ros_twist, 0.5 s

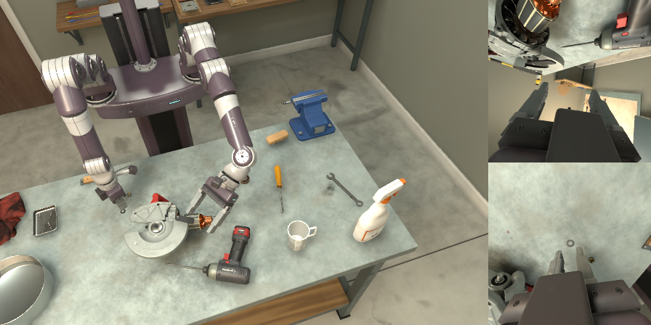R 433 -207 953, 1 0 -100, -91 -42 -1, 26. L 672 50 1095, 38 -74 -56, 88 48 -3, 80. Base. Camera 1210 42 2007, -60 16 -78, 30 95 -3

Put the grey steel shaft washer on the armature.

right_twist: {linear: {x: 0.000, y: 0.000, z: 0.000}, angular: {x: 0.00, y: 0.00, z: 0.00}}
right_gripper: {position: 0.026}
left_twist: {linear: {x: -0.119, y: 0.045, z: -0.079}, angular: {x: 0.64, y: -0.15, z: -1.07}}
left_gripper: {position: 0.080}
cmd_vel: {linear: {x: 0.000, y: 0.000}, angular: {z: 0.000}}
